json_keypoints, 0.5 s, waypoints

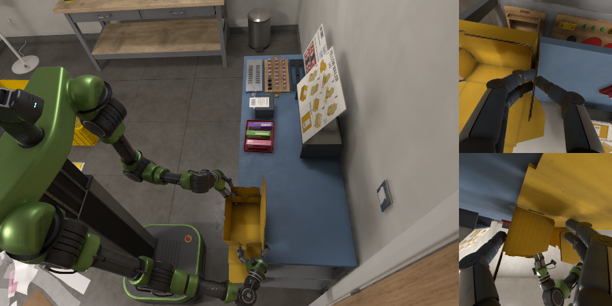R 590 -63 842, -17 86 -48, -89 -34 -31, 95, tips 0 -56 145, 12 55 147, -12 55 147. L 501 169 910, 53 -8 -84, 1 100 -9, 0, tips 0 7 144, 12 -7 145, -12 -8 146. Base. Camera 620 -424 2155, -10 54 -83, 100 4 -9
{"right": {"points": [609.9, -166.6, 898.9, 640.5, -43.4, 859.3, 538.6, -82.7, 824.3], "thumb": [0.0, -56.5, 145.5], "index": [11.5, 55.5, 146.7], "middle": [-11.5, 55.1, 147.0]}, "left": {"points": [437.6, 177.8, 1011.7, 501.3, 178.5, 909.5, 501.1, 158.6, 911.2], "thumb": [0.0, 6.7, 143.7], "index": [11.5, -6.9, 145.1], "middle": [-11.5, -7.8, 145.8]}, "base": [0.0, 0.0, 0.000]}

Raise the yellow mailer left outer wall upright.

{"right": {"points": [606.3, -165.7, 892.1, 637.9, -42.3, 853.8, 537.2, -81.8, 815.4], "thumb": [0.0, -53.7, 146.2], "index": [11.5, 61.1, 146.1], "middle": [-11.5, 55.5, 146.9]}, "left": {"points": [439.3, 235.6, 994.8, 502.7, 207.2, 896.4, 502.6, 188.6, 903.8], "thumb": [0.0, -5.8, 137.7], "index": [11.5, 2.5, 141.1], "middle": [-11.5, 4.2, 140.8]}, "base": [0.2, 0.1, 0.000]}
